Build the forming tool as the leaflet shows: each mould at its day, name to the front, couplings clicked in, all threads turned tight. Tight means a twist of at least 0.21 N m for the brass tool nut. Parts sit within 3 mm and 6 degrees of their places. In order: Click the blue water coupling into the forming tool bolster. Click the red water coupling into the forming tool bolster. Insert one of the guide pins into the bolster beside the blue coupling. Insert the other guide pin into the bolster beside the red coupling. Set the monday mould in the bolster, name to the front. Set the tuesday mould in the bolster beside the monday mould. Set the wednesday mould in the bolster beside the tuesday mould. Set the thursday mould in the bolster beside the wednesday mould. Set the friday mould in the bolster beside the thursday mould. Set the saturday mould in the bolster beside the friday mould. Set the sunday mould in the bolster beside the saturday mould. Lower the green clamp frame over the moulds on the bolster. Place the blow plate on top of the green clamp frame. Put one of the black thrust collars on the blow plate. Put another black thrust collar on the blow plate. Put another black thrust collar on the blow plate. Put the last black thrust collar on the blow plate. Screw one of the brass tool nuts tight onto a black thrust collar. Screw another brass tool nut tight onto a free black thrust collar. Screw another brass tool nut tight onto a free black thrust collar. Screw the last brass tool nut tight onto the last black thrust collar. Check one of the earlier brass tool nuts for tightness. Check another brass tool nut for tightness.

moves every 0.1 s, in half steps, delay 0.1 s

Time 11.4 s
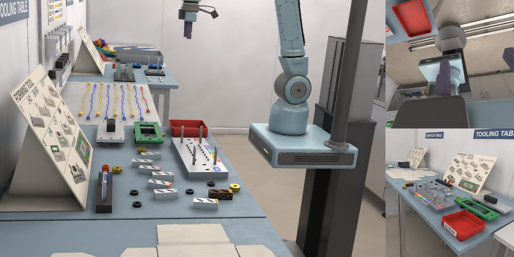C516 R499538691499600500484500599072e579477683

hold
B500503500
B500509500
B500519500
B500529500
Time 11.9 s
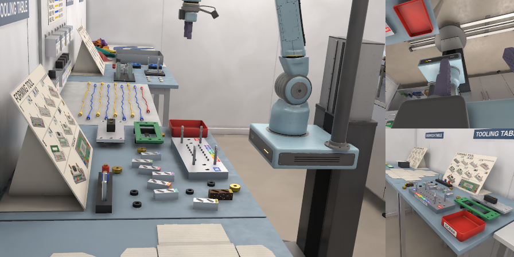C516 R499538687499600500484500599072e580477679

B500539501
B500546501
B500552501
B500558501
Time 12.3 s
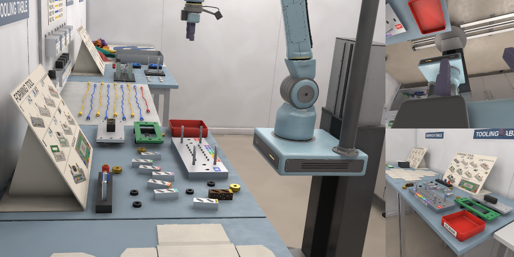C516 R502538668499600500484500599072e583477660

B500562501
B500565501
B501566500
B501566501
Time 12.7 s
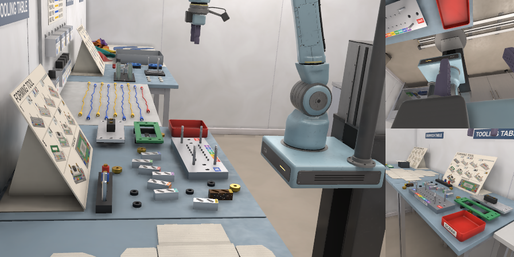C516 R506538644499600500484500599072e586477640

B500566501
B500563501
B500558501
B501553501
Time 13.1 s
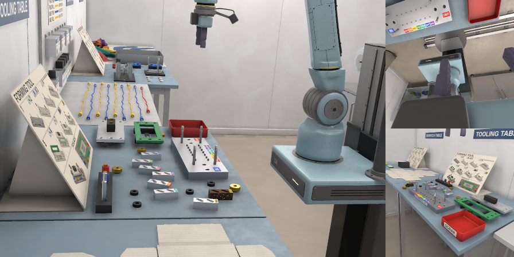C516 R510538615499600500484500599072e591477612

B501546500
B500539500
B500530500
B500521500
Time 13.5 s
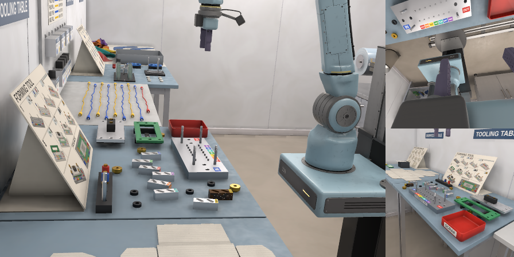C516 R514538596499600500483500599072e594477591

B500512500
hold
hold
hold
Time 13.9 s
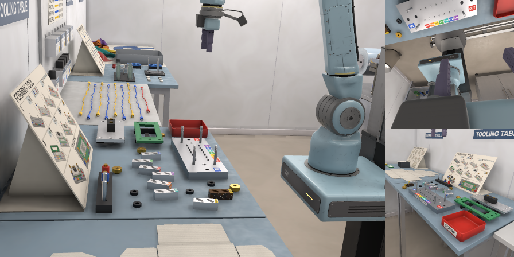C516 R514538593499600500483500599072e595477585

hold
hold
hold
R492506487500498500460
R478512472499496502460
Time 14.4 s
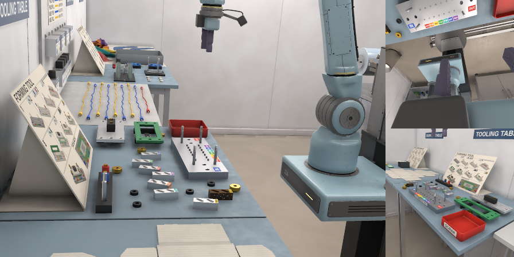C516 R514538592499600500483500599072e595477585

R461520451501494503460
R449528436501492503468
R441534420499492504500
R436534417499490504500
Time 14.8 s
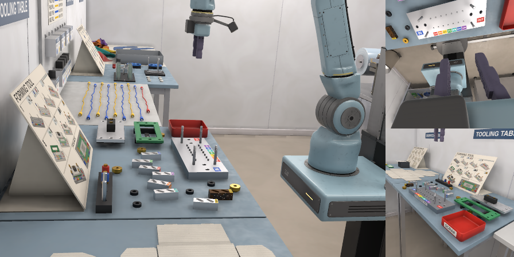C516 R503544578497600500478500598031e585480581

R437534415499490504500
R435538411497490505500
R435536414497490505500
R436534417498490506500
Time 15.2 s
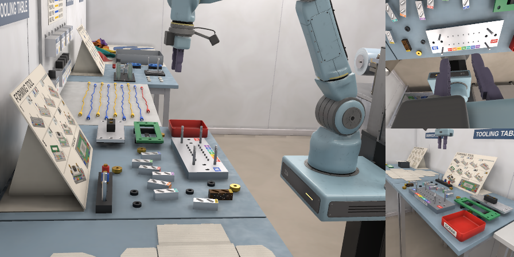C516 R489551560494600498470500596031e571487573

R434538413499490504500
R435540414499490504500
R436544417498490506500
R438548418497490505500
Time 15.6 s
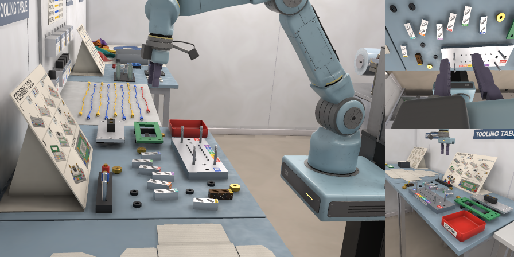C516 R477559544492600497464499593031e561494566

R439552419498490503500
R440558422499490504500
R444566427498492506500
R449574433497492505500
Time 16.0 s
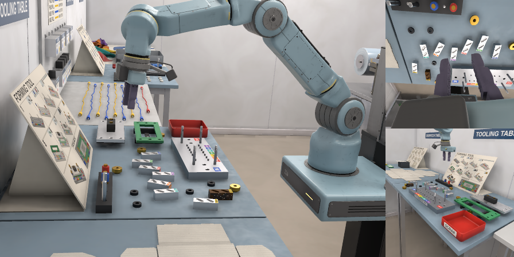C516 R464571526489599495457499590030e547509557

R454584444498492503500
R460592453499494502500
R471592465499496502500
R482588478
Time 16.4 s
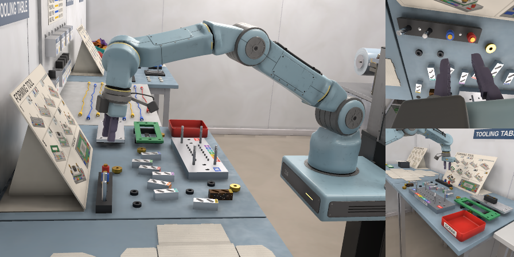C516 R454592514488599494452500588030e535531548

R491570489
R496546495499500502500
R498522499
hold
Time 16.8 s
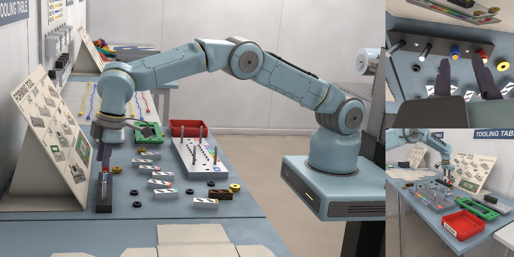C516 R453603512487599493452500588030e532536547

hold
hold
hold
hold
R507512497
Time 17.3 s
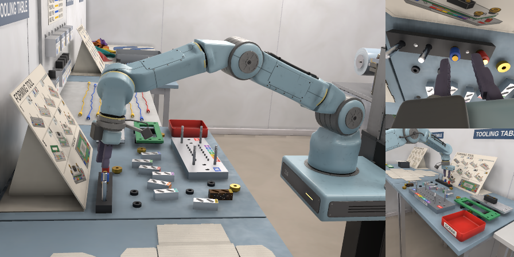C516 R453603512487599493452500588030e532536547

R512524496
R509528497
R502526501
R499528502
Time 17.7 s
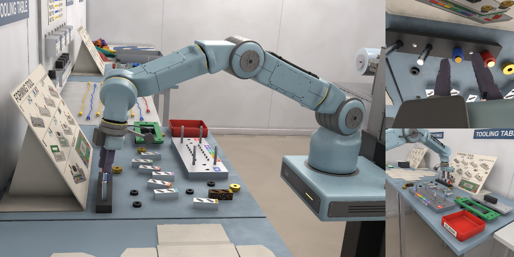C516 R454607511487599493452500588030e533536547

R500524500
R499518502
R498510503
hold
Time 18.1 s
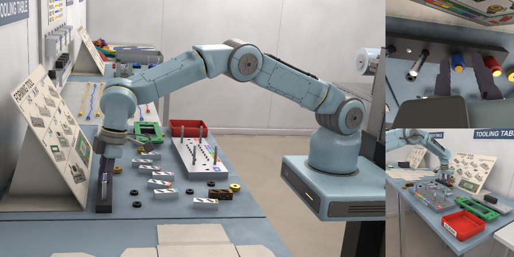C516 R454611511487599493452500588030e532538546

hold
R500500500
hold
R500500500500500500470
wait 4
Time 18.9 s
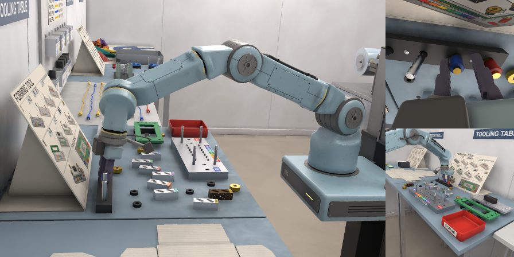C516 R454612512487599493452500588029e532538547

hold
hold
hold
hold
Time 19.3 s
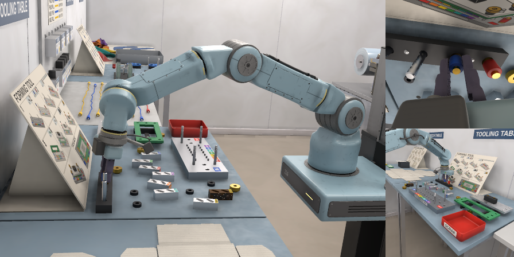C516 R454612512487599493452500588018e532538547

hold
R500498500
R500486500
R502468501
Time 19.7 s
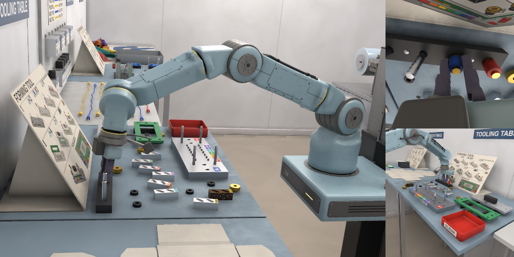C516 R454612512487599493452500588017e532538547

R508448503
R514440507
R540450520
R562470533
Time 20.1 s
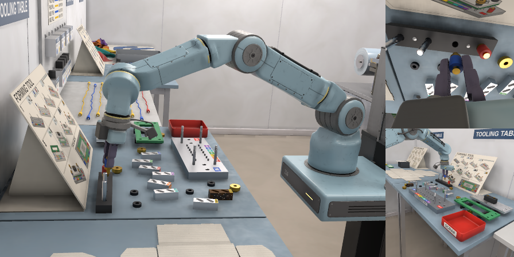C516 R458600514487599493452500588017e537527549

R579486540
R586498545
R592504546
R596506547
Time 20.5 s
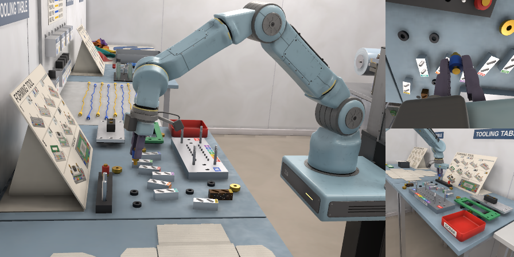C516 R476599523486599493452500588017e548509555

R600508549
R600508549
R598508551
R598508551
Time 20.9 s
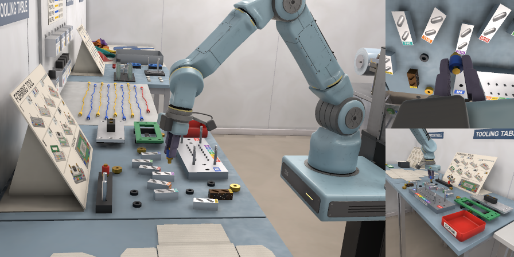C516 R498601534486599493452500588017e561496561

R595510549
R589514544
R567518534
R540522520
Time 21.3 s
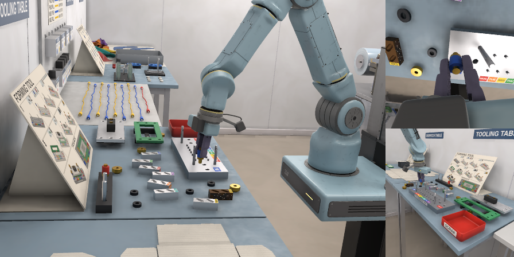C516 R516604543486599493452500588017e569489566

R518518510
R507508505
hold
hold
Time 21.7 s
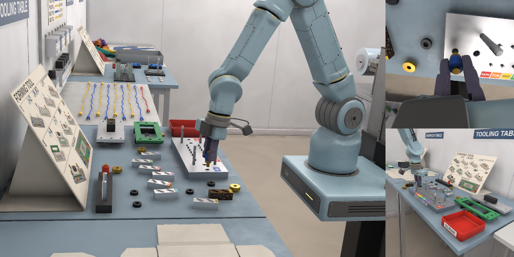C516 R519606545487599493452500588017e569489566

R498502499
R500506500
R500508500
R500510500
R500512500
